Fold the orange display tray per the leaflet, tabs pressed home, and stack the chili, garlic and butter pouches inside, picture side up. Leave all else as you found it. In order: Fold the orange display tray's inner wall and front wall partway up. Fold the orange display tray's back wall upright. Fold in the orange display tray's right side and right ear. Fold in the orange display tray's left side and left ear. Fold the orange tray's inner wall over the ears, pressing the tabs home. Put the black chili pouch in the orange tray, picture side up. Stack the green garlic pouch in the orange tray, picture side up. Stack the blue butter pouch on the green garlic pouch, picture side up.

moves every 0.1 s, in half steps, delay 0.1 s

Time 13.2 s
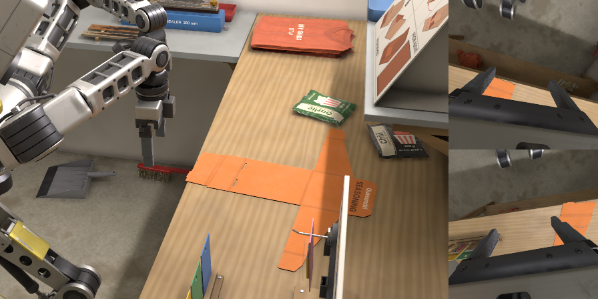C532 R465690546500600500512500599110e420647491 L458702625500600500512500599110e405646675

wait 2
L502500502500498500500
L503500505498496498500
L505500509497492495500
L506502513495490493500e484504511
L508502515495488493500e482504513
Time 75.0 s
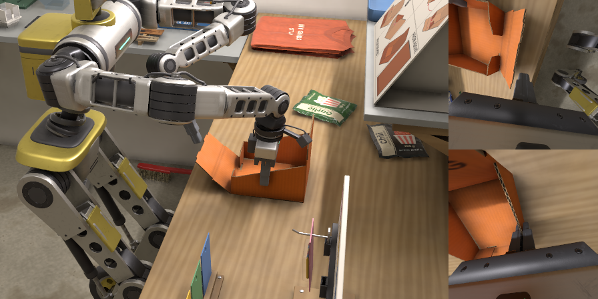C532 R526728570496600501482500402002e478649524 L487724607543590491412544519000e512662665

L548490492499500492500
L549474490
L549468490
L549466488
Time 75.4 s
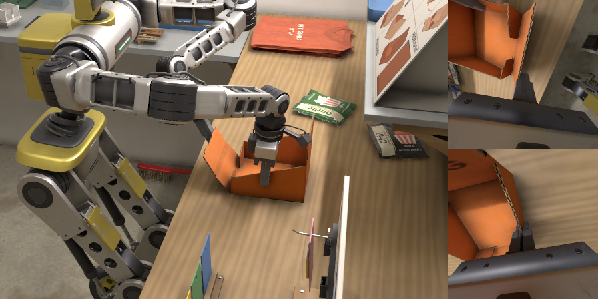C532 R526728570496600501482500402002e478649524 L498720605546588491414547519000e512658669

L549472488498500498529
L551490488498500494500
L549510490499500488540
L536530493497500482532
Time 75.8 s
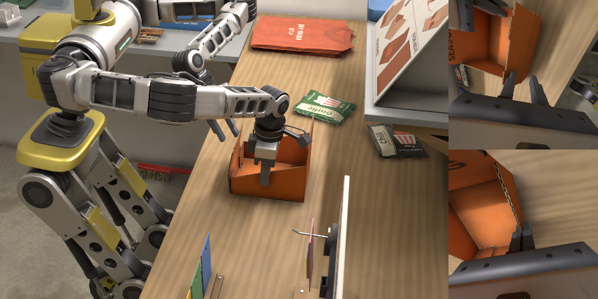C532 R526728570496600501482500402002e478649524 L508718603550586490416551518040e512656672

L522544496494500476526
L518542497494500474500
L516536497496500480480
L516518497500500494500
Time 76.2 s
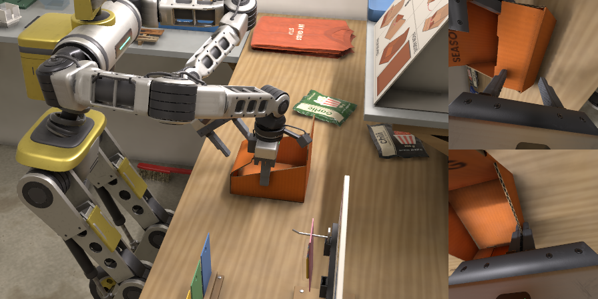C532 R526728570496600501482500402002e478649524 L513725602564576486426566516058e512661669

Re500504498 L514502497503500508500e501488508
L510498497503500514500
L506502500503500516500
L506506500504500522500
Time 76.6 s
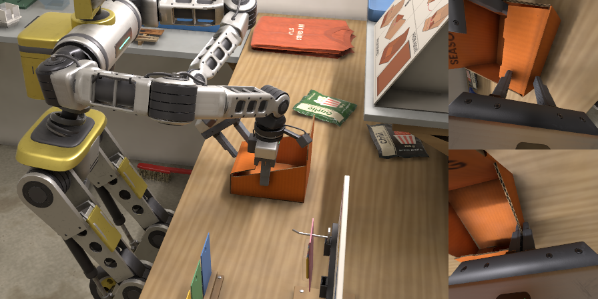C532 R526728570496600501482500402002e478649524 L515725601558580488421559517046e512659671

L506508500506500526500
L504508498506500528500
L502508498504500530497
L502510500504500530500
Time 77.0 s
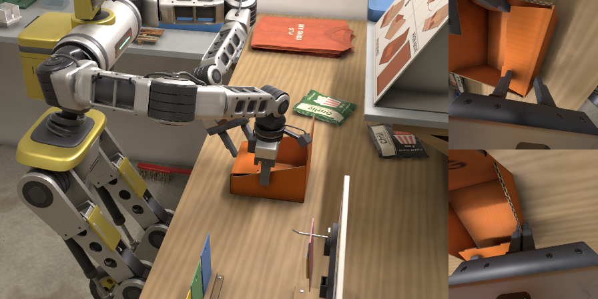C532 R526728570496600501482500402002e478649524 L516727601541591491411542519043e512659674

L502510500506500528500
L502510500506500528500
L502510500506500528500
L502514500506500528500
